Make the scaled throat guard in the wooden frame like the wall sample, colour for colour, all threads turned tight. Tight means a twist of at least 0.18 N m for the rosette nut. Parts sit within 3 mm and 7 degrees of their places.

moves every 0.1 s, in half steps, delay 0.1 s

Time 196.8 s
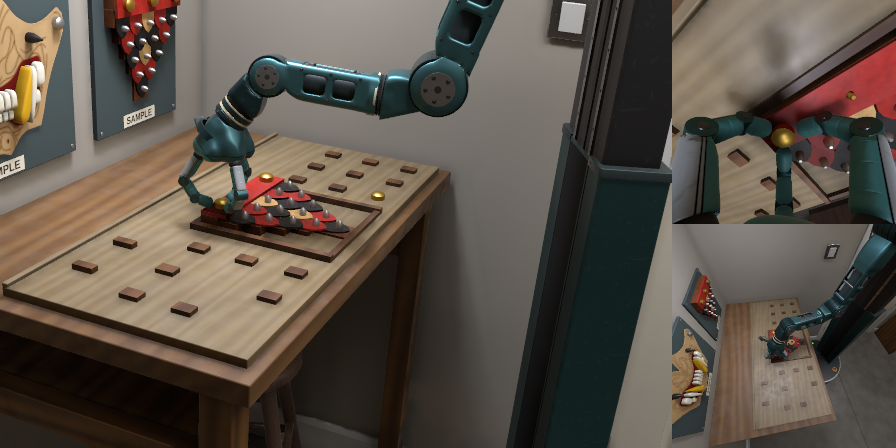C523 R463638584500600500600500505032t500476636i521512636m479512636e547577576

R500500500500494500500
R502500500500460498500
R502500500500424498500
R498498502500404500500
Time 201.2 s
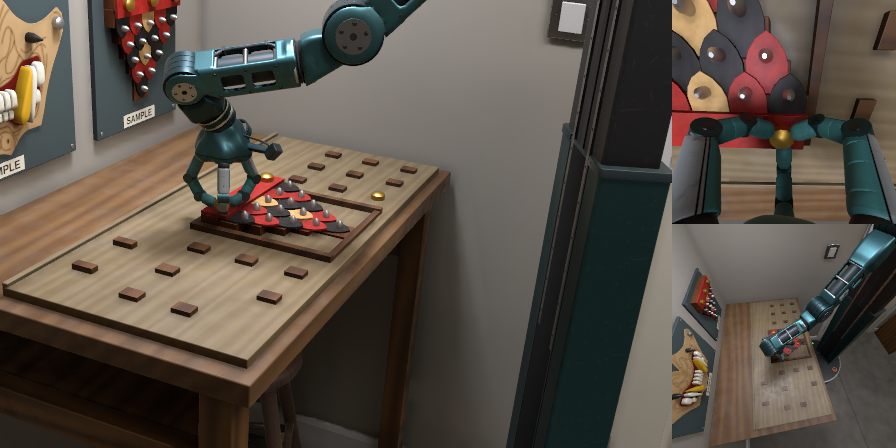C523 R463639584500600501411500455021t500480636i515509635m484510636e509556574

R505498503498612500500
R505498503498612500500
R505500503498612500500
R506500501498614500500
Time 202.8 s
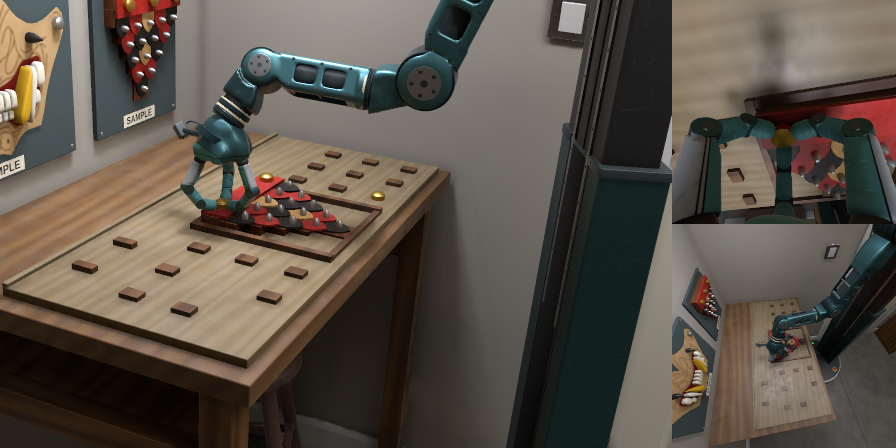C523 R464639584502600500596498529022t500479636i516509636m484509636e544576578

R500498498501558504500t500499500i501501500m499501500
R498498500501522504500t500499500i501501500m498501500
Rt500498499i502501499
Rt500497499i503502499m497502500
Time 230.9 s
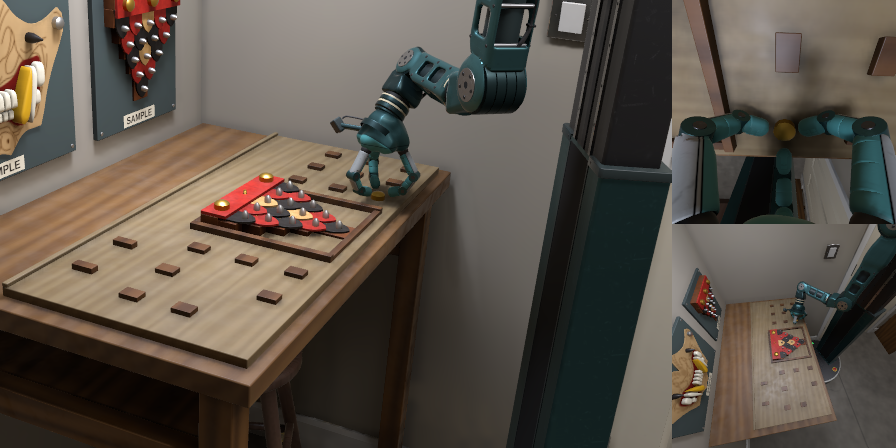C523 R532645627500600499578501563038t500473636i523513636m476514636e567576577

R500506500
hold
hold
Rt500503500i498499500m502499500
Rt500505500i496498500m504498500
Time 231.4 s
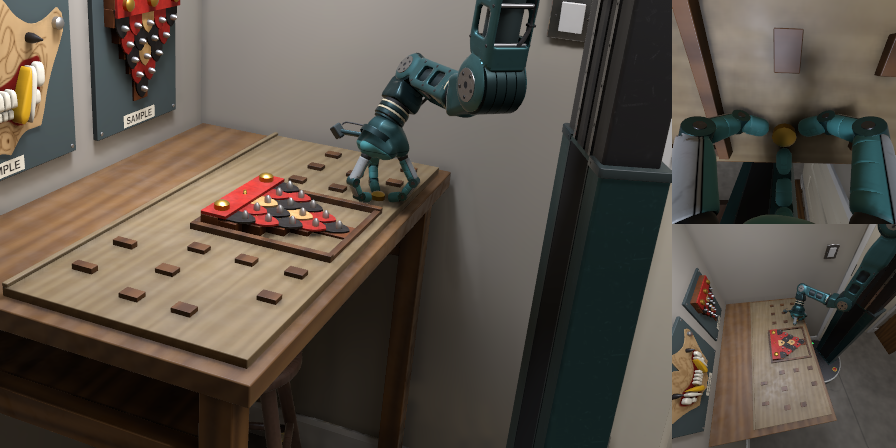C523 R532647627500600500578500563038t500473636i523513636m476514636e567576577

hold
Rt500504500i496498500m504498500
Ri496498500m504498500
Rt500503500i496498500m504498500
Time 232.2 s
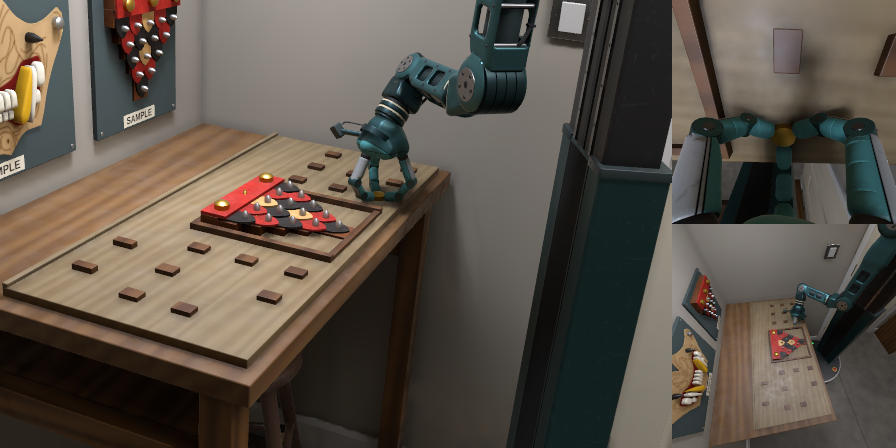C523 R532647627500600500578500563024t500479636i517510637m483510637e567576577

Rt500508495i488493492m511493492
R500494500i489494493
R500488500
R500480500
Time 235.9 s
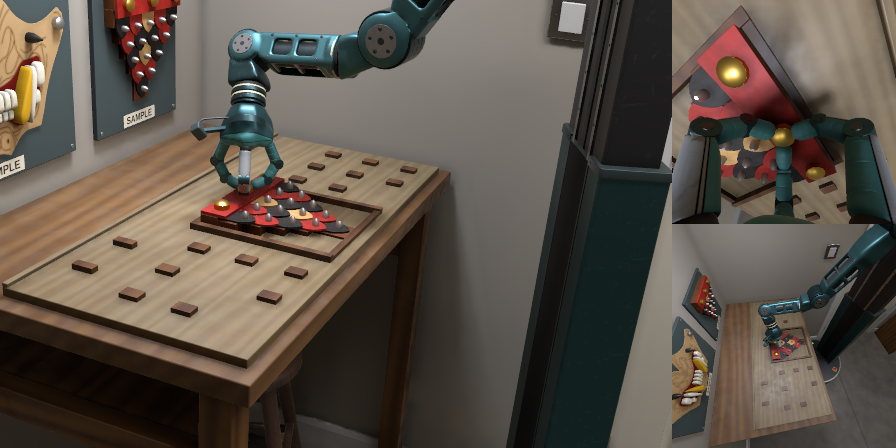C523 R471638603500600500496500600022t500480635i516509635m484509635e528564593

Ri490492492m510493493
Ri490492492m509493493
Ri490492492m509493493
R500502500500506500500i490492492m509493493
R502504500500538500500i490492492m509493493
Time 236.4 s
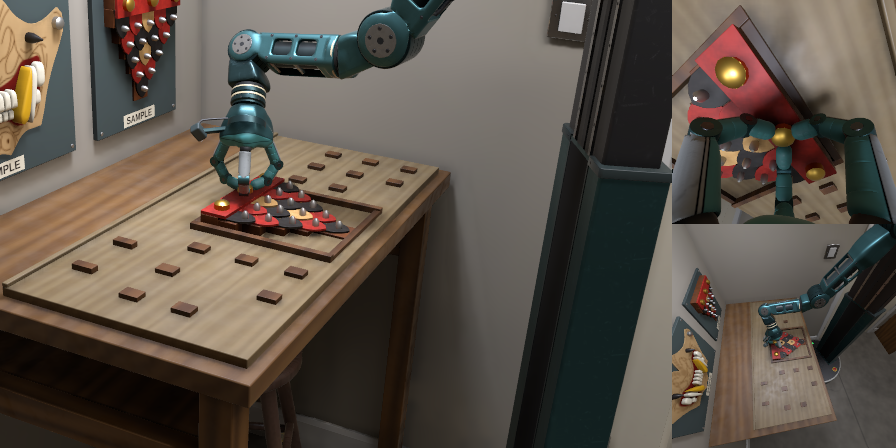C523 R471638603500600500496500600022t500480635i516509635m484509635e528564593

R502504500500574500500i490492492m509492493
R502502500500592500500i490492492m509492493
R502502500500596500500i490492492m509492493
R502502500500596500500i490492492m509492493
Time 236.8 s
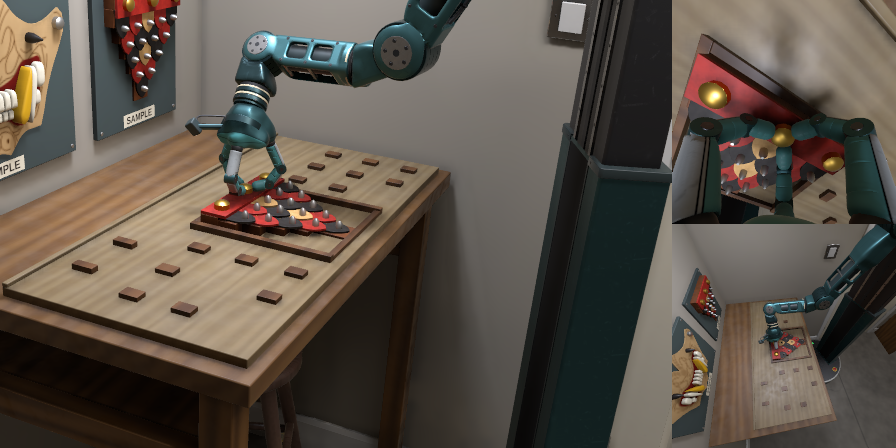C523 R471638603500600500548500588022t500480635i516509635m484509635e539570588

R502502500500594500500i490492492m509492493
R502502500500594502500i490492492m509492493
R504504499500596502500t500505497i492494494m507494495
R504504499500594500500t500502499i497498498m503498498
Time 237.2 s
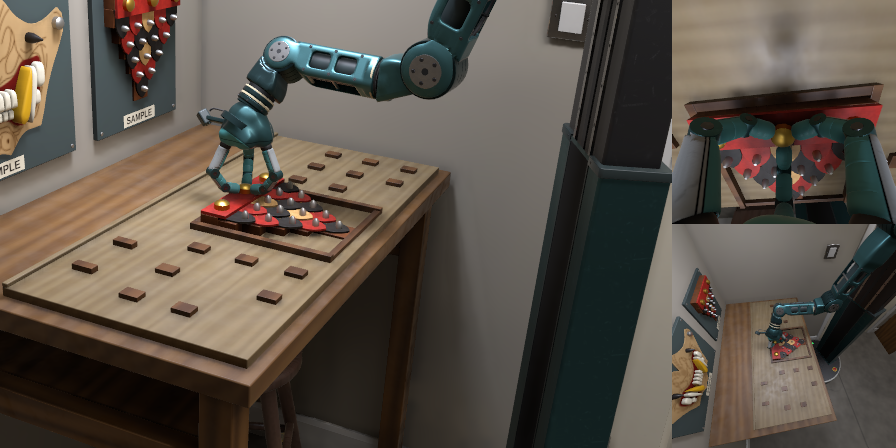C523 R471638602500600500593500536022t500480635i516509635m484509635e549574582

R502502500500588500500t500499500i501500500m499500500
R500502498500556502500t500499500i501501500
Rt500498500i502501500m498501500
Rt500498500i502501500m498501500
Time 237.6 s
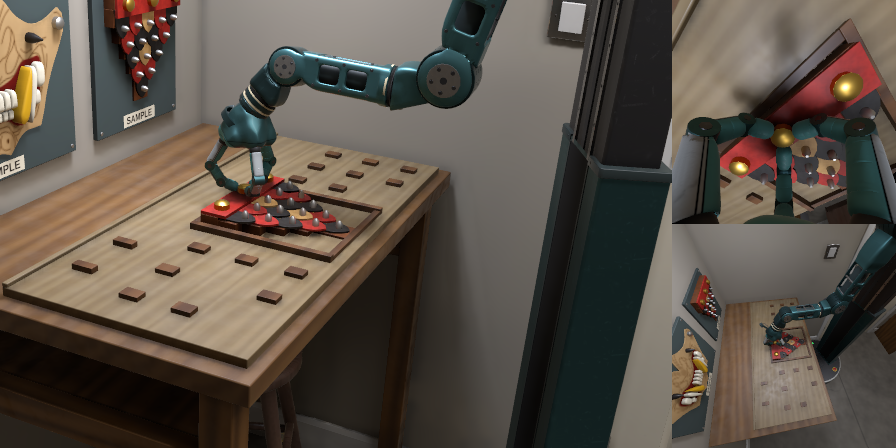C523 R471638602500600499599500486025t500478635i517510635m483510635e551575579

R500500500m498501500
R500500500500494500500
R500500500500462498500i501501500
R500500502502428498500i502501501m499501501
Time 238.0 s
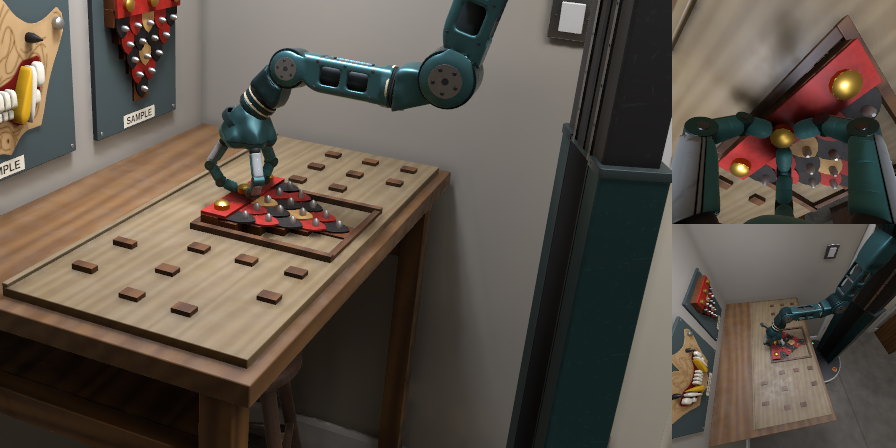C523 R472638602500600499600500491029t500476635i519511636m481511635e551574580

R498498502500406500500t500500501
R498500502498394500500
R496500503500390502500
R496498503500388502500
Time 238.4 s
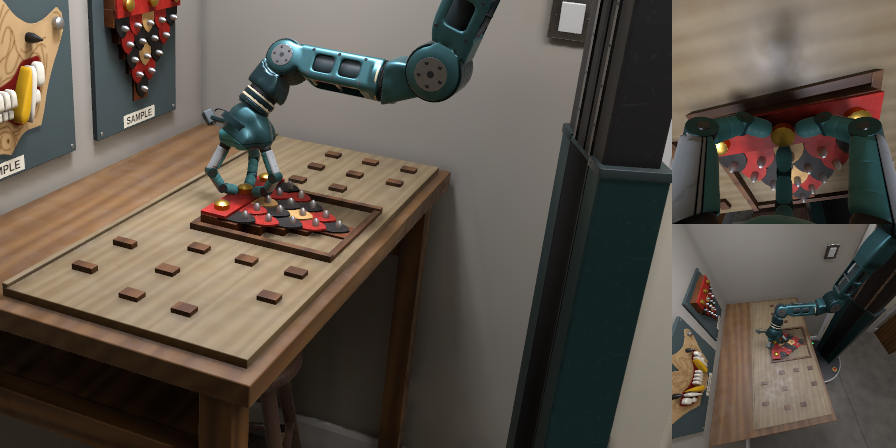C523 R472638602501600500581499559030t500476636i520512636m480512636e543572585

R498498500500388500500t500499500m499501500
R498500500500388500500
R498500500500390498500
R498498500500390498500
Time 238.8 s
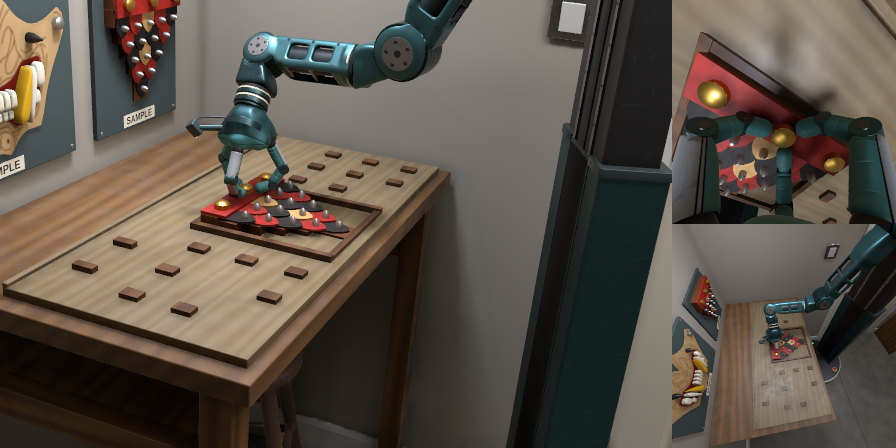C523 R471638603500600501511499599032t500475636i521512636m479512636e529564592

R498498498500390498500
R500500498500390500500
R500500498500388500500
R500498498500388500500
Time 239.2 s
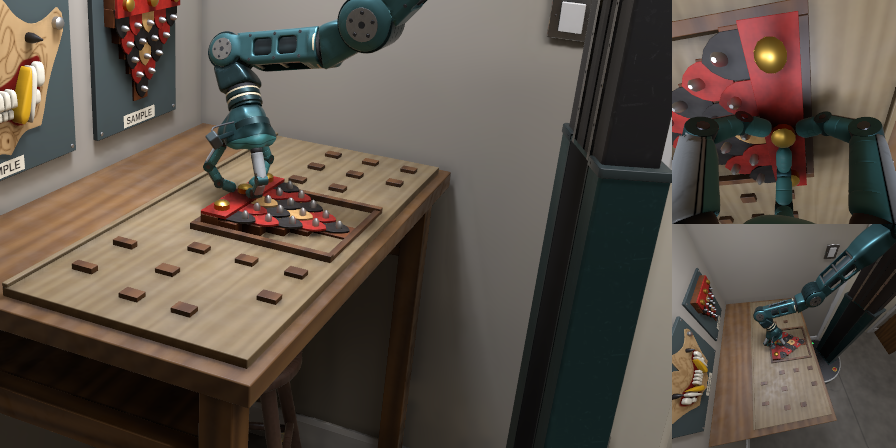C523 R471638603500600500434499575032t500475636i521512636m479512636e516555593

R500498498500390498500
R500500498500390498500
R500500498500390500500
R500500498500390502500
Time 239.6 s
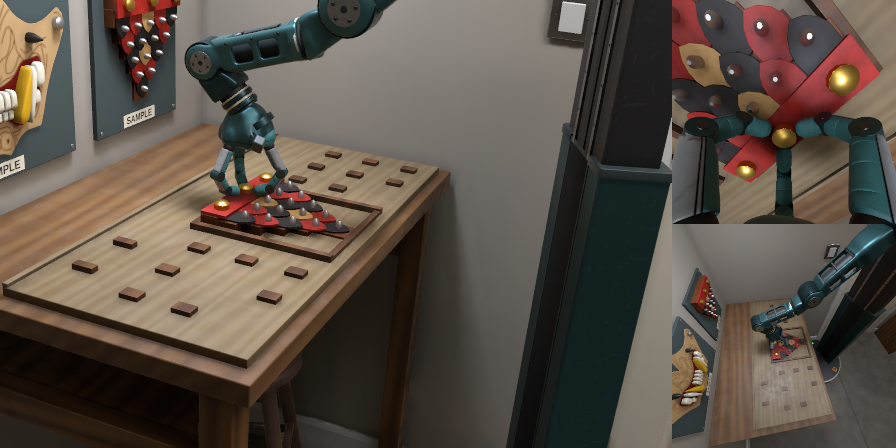C523 R471638602500600500400500502032t500475636i521512636m479512636e512554587

R502500498502390500500
R502500500502390500500
R502500500500388500500
R502500500500390500500
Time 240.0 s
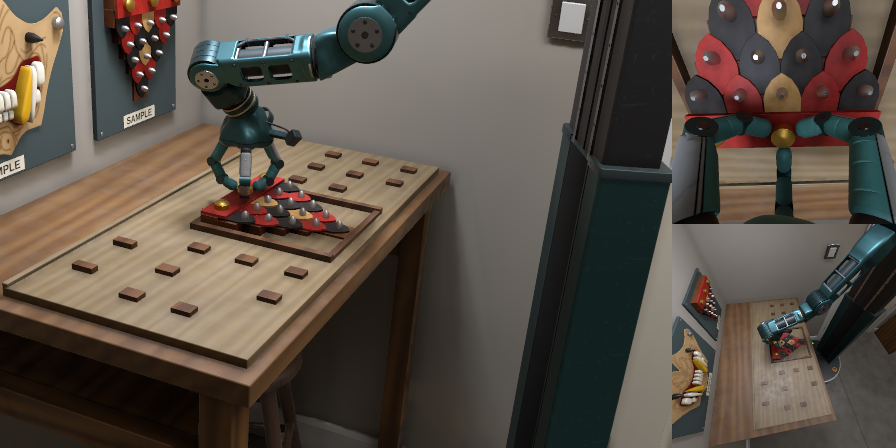C523 R471638602500600500431500427032t500475636i521512636m479512636e524563580

R502500500502390500500
R502500500502390502500
R502500500500388502500
R502500500500390500500t500501500
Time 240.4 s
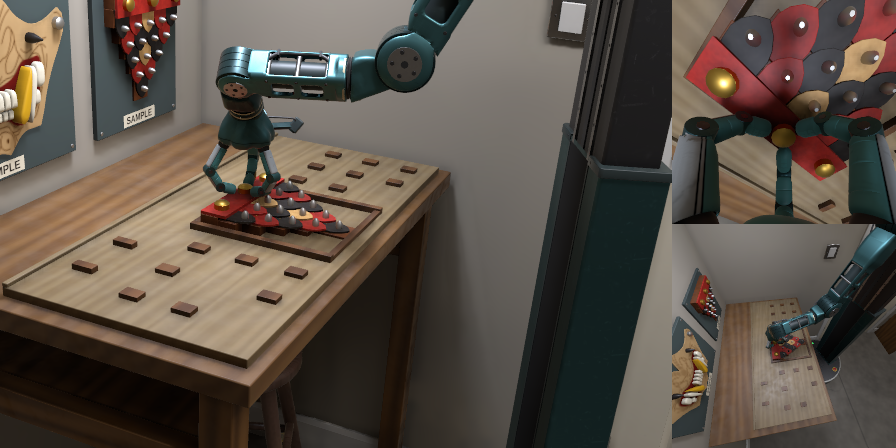C523 R471638602500600500508500400032t500475636i521512636m479512636e539571577

R502500502500394500500t500505500i496498500m504498500
R502500502500396500500
R500500502500418502500t500504500i496498500
R498500500500458502500t500499500i496497500m504498500
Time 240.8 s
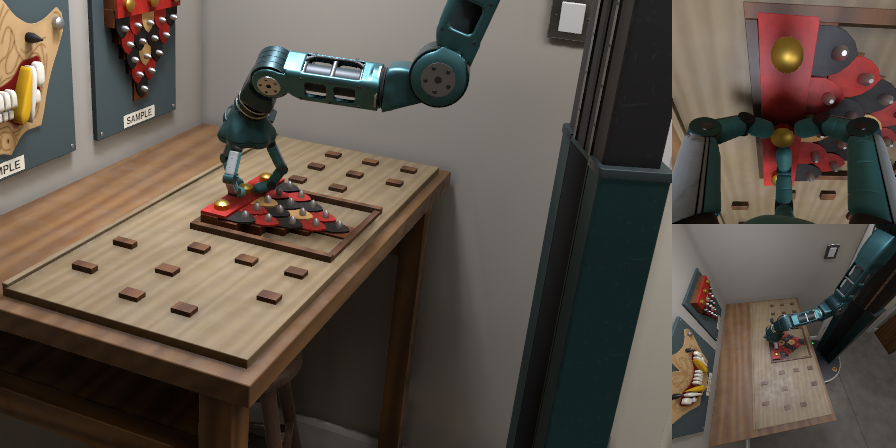C523 R471638602500600500576500435025t500479637i518510637m482511636e549574577

R500500500500506500500t500499500i499500500m501500500
R502502500500554500500t500503497i495497496m504498497
R500502498500586500500t500507496i491495493m508495494
R498500500500602500500t500509495i489494492m511494493
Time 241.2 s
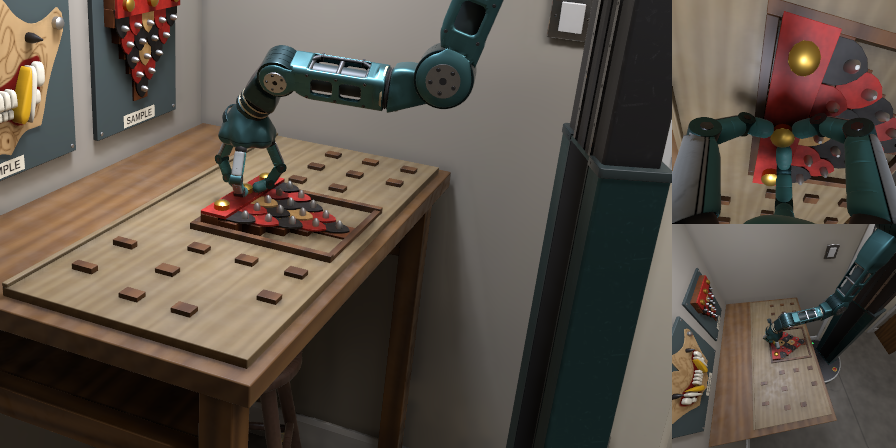C523 R472638602500600500565500424023t500479636i516509636m483510636e546573577

R498500500500610500500t500509495i489494493m511493493
R498500500500612500500
R498500500500612500500
R498500502500612498500
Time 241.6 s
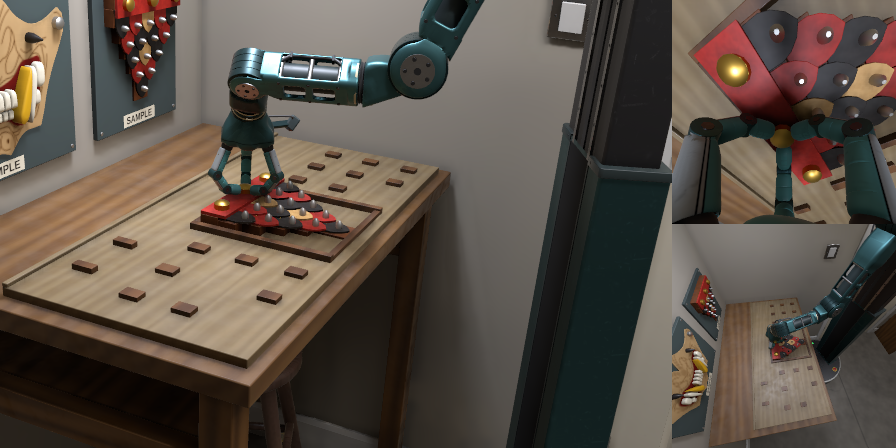C523 R471638602499600500489500401021t500480636i515509635m484510635e532568577

R500500502500612498500
R500500502500610498500
R500500502498612500500
R502500502498612500500
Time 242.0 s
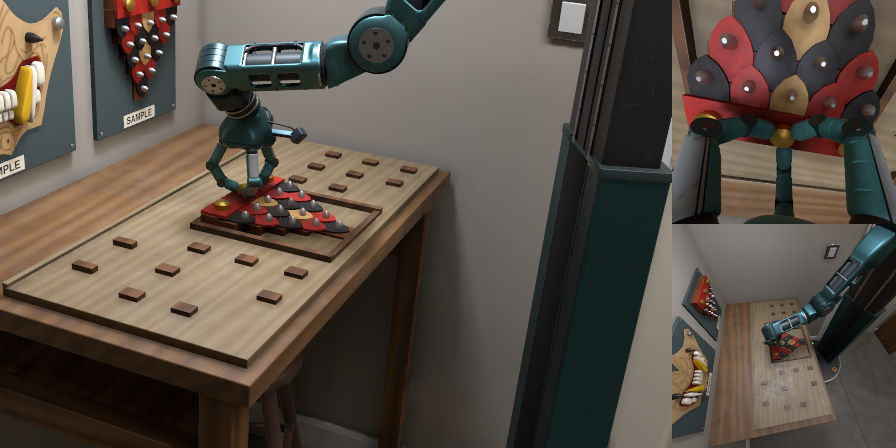C523 R471638602500600501419500441021t500480636i515509635m484509635e518559582

R502500502498612498500
R502500502498612498500
R502500502498612500500
R504500499498612500500
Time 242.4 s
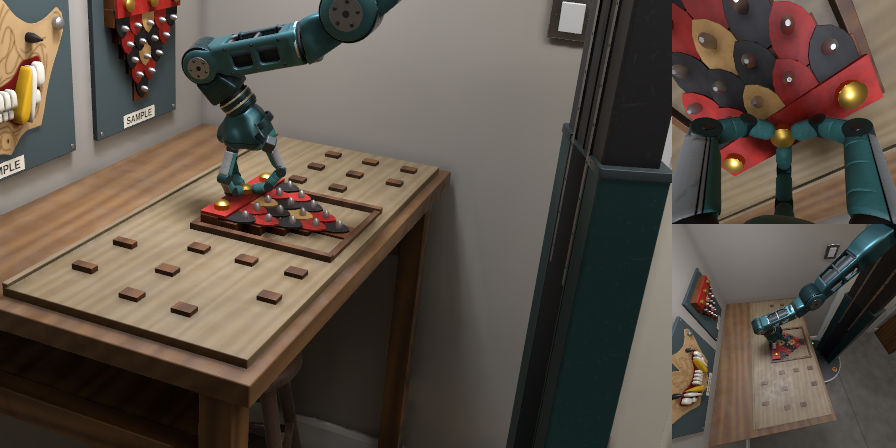C523 R471638602500600501402500520021t500480636i515509635m484509635e511552590

R504500499498612500500
R504500499498612502500
R504500499498612502500
R504500499498612502500
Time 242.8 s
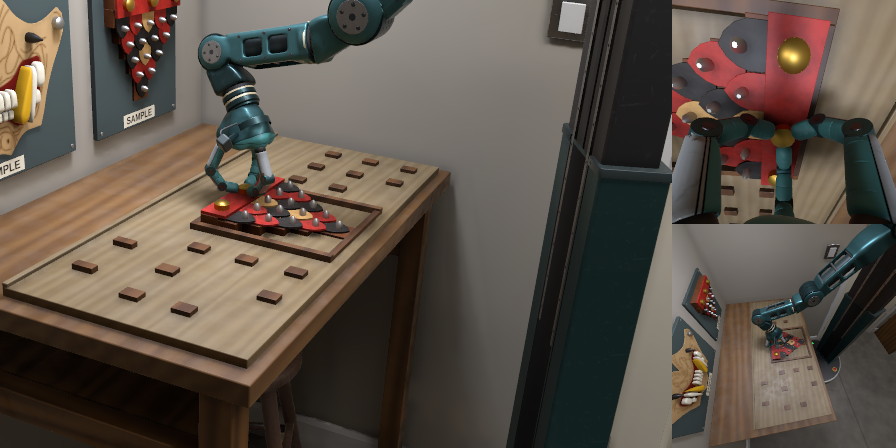C523 R471638603501600501449499586021t500480636i516509636m484509635e521559593

R502500498498612502500
R502500498498612502500
R502500498498612502500
R502500498498614502500
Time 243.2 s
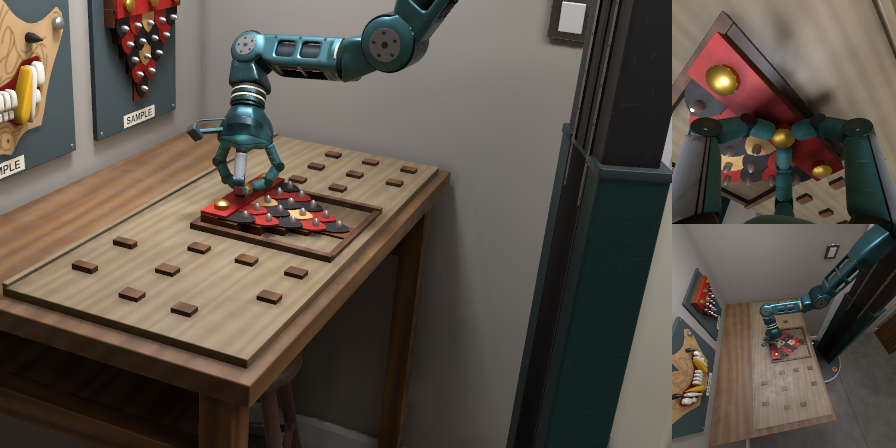C523 R471638603501600501529499596021t500480636i516509636m484509635e535568590

R502500498498614502500
R502500498501614504500
R502500498501610504500t500506496i492496495m508496495
R500500498500602502500t500502499i497499499m502499499
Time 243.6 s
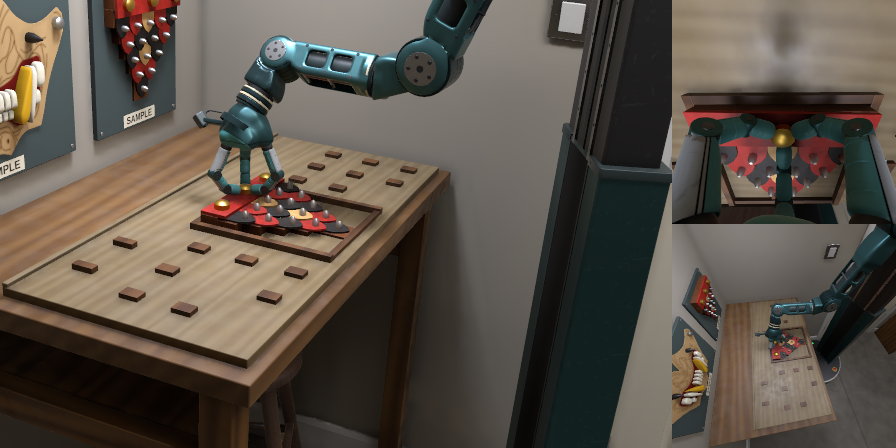C523 R471638602501600500591499542021t500480636i516509636m484509635e548573582

R500500498500596502500t500499500i501500500m499500500
R498498498501566504500t500499500i501501500m499501500
R498498498501528504500t500498500i502501500m498501500
Rt500498500i502501500m498501500
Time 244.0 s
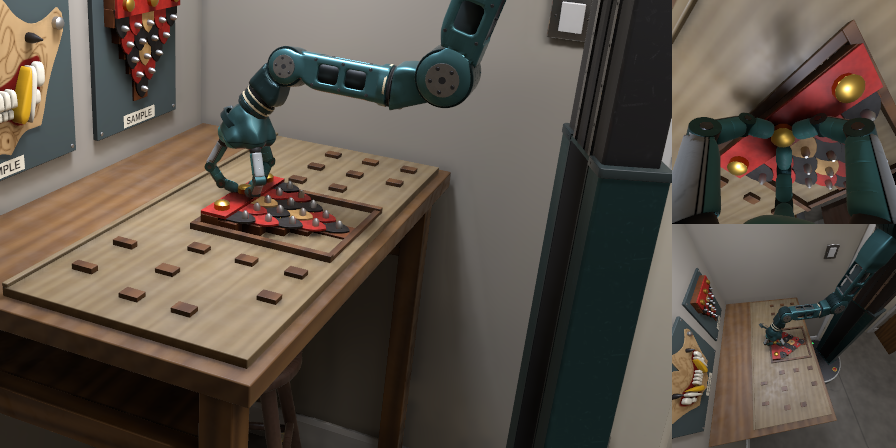C523 R471638602500600499599500487025t500478636i517510636m483510636e551574579

Rt500497500m498501500
Rt500499500i502501500
R500500500502472500500m499501500
R502502500502436500500i502501500m499501500
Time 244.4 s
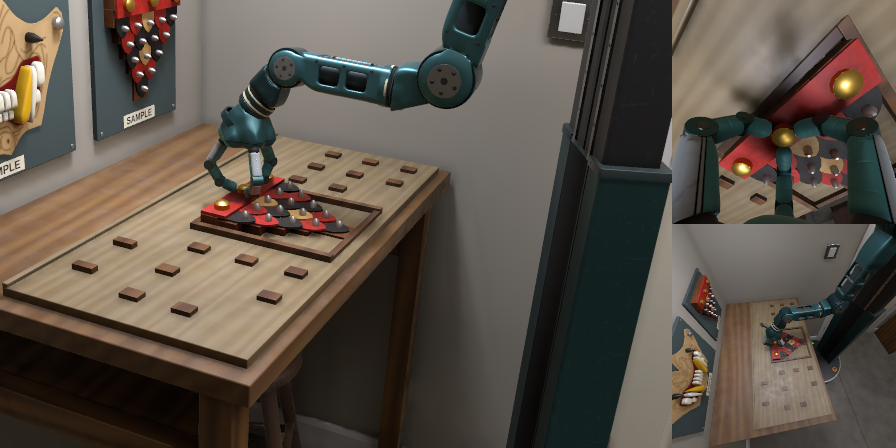C523 R471638602500600500599500488029t500476636i519511636m481511636e551574579

R500500502500412500500
R498500502498398500500t500499500
R496500503500390500500
R498500502500388500500m499500501
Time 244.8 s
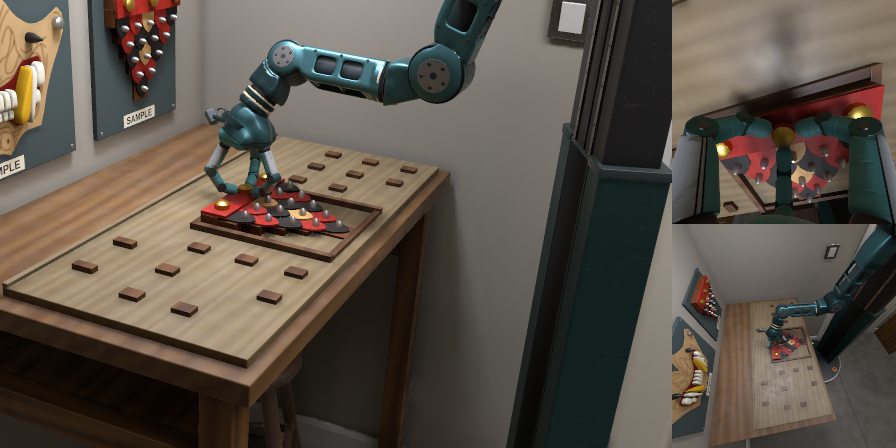C523 R472638602500600500585500553031t500476636i521512636m480512636e544572585

R498498500500388500500
R498498500500390500500
R498500500500390500500
R500500500500390498500
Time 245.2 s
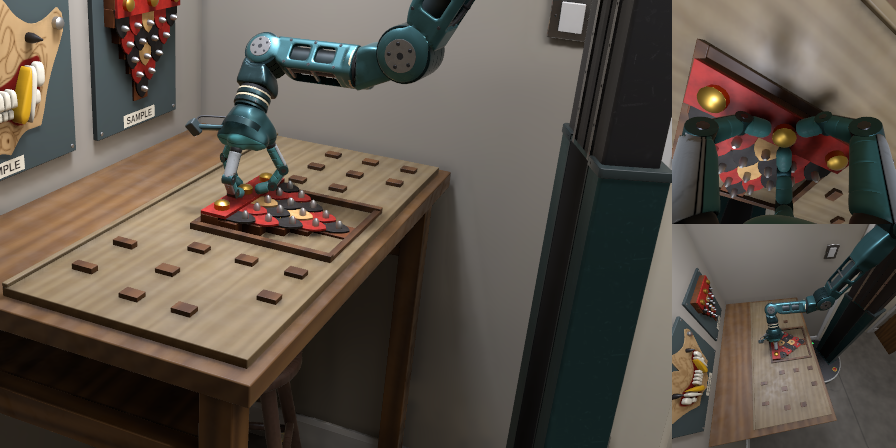C523 R471638602500600501517499598032t500475636i521512636m479512637e531565592

R500498500500388498500
R498498500500390498500
R498500498500390500500
R500500498500388500500
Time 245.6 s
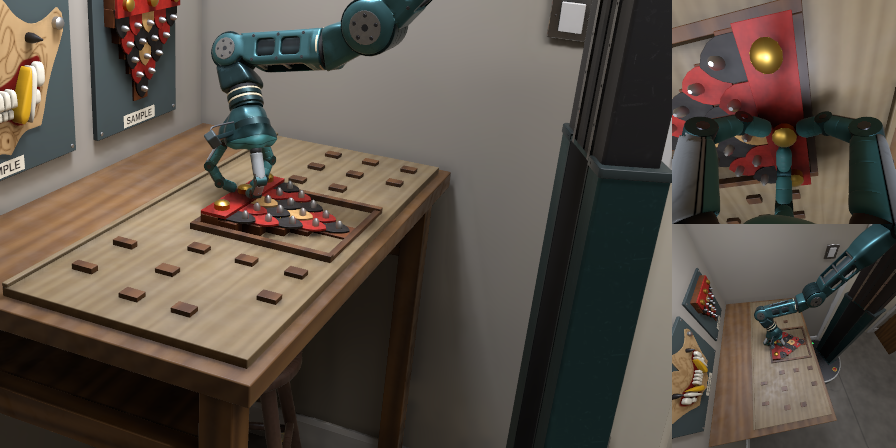C523 R471638603500600501439500579032t500475636i521512636m479512637e516556593

R502500498500390498500
R500498498500390498500
R500498498500390500500
R500500500500390500500
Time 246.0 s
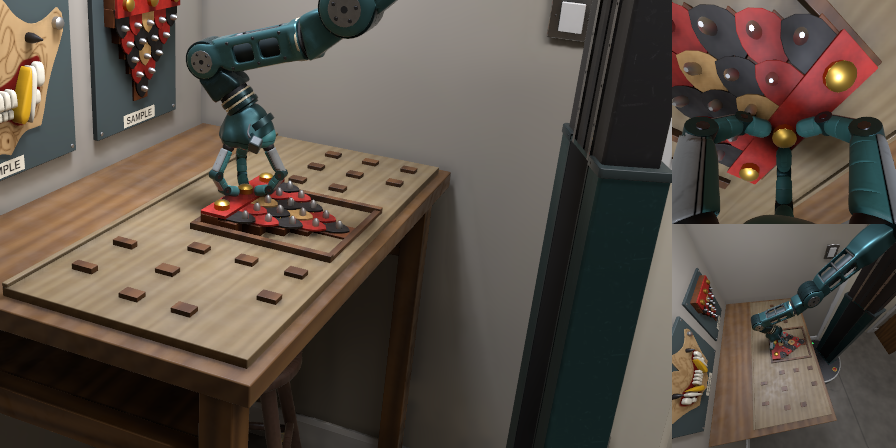C523 R471638602500600500400500508032t500475636i521512636m479512637e512554587

R502500500502390500500
R500500500502388500500
R502500498500388500500
R502500500500390500500
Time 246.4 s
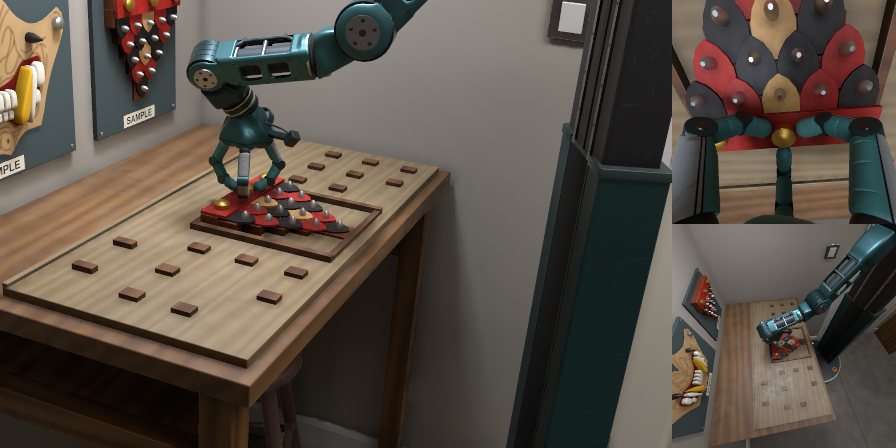C523 R471638602500600500427500431032t500475636i521512636m479512637e522563580

R502502500500390502500
R502500500500390502500
R502500500502390500500
R502500500502390500500
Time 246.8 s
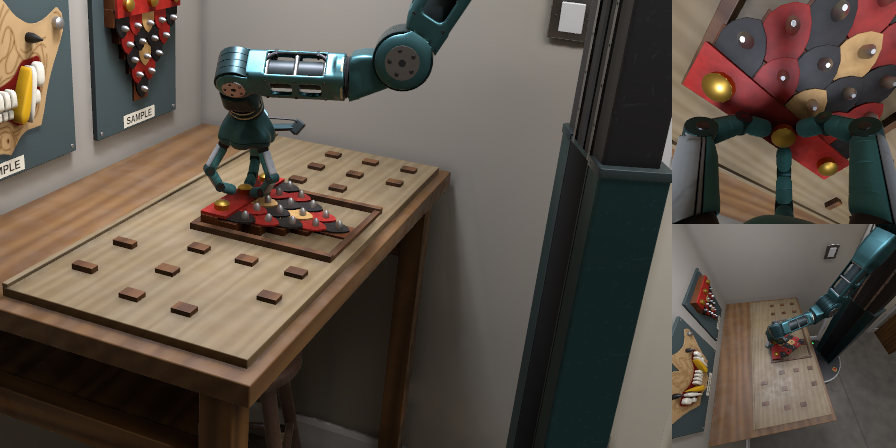C523 R471638602500600500502500400032t500475636i521512636m479512637e538571577

R502502500500390500500t500505501i496498500m504498500
R502500502498394500500m505497500
R500500502500408502500t500505500i496497500
R498500500500446502500t500499500i496497500m505497500
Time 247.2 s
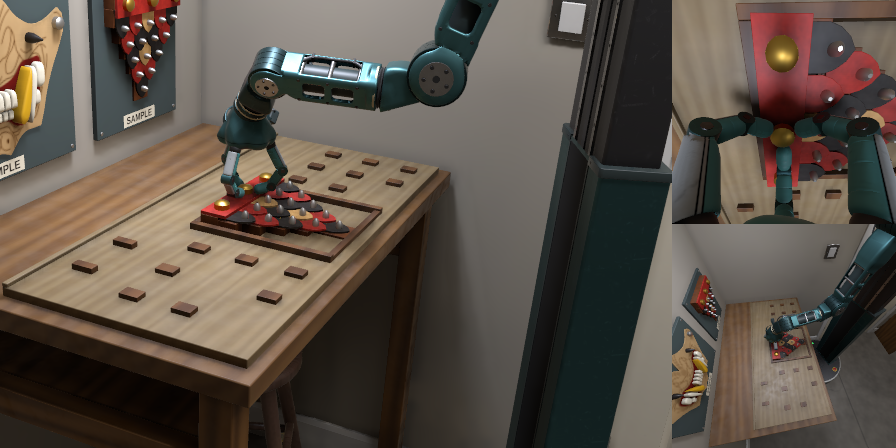C523 R471638602501600499573499431025t500479637i518510637m482510637e549574577

R500500500500490502500t500498499i498499500m500500499
R502500500500542500500t500503497i495497496m505497496
R500502500500580500500t500506496i493496494m508495494
R498502500500598500500t500507496i492496494m509495494
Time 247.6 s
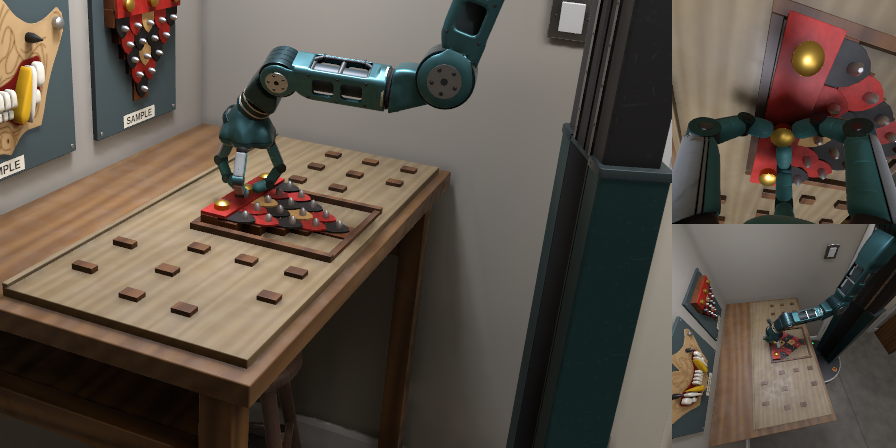C523 R472638602500600500568500427023t500478636i516509636m484509636e547574577

R498500500500606500500t500507497i492495495m510494494
R498500500500612500500t500508496i491495494m511494493
R500500502500612498500t500509496i489494493m512493492
R500500502500612498500t500509495m513493491
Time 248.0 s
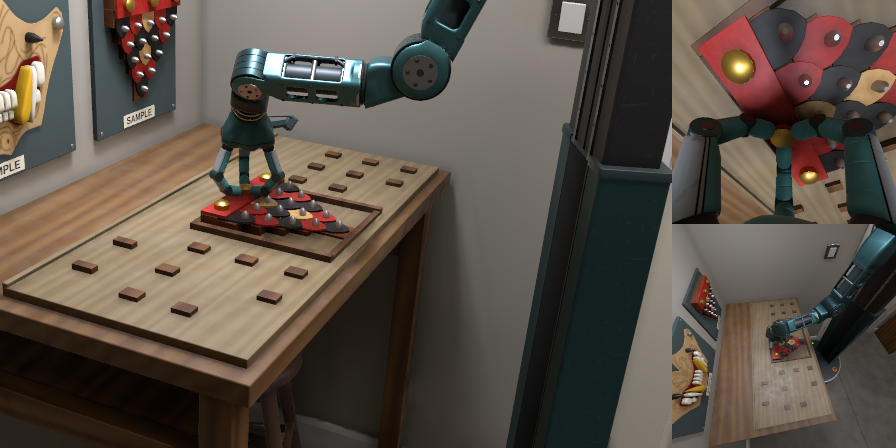C523 R471638602499600500495500400021t500480636i516509635m484509636e533569577

R500500502500612498500
R500500502500610500500
R500500502500610500500
R502500502500612500500
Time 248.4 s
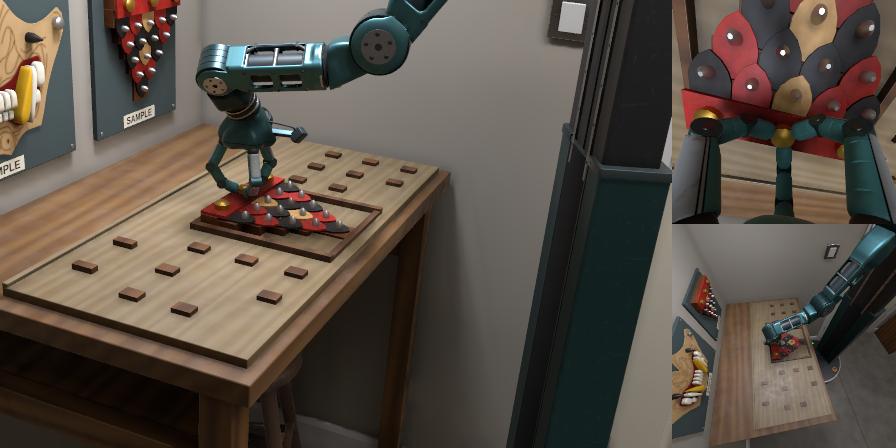C523 R471639602499600501423500436021t500480636i516509635m484509636e518560582

R502500502498612498500
R502500502498612498500
R502498500498610500500
R504500499498610502500
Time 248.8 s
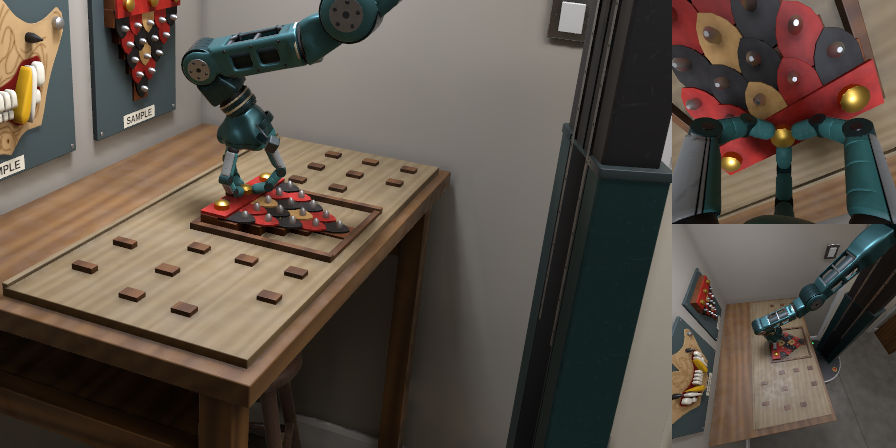C523 R471638602500600501401500515021t500480636i516509636m484509636e511552590

R504500499498612502500
R504500499498612500500
R502500500498612500500
R502500498500612502500
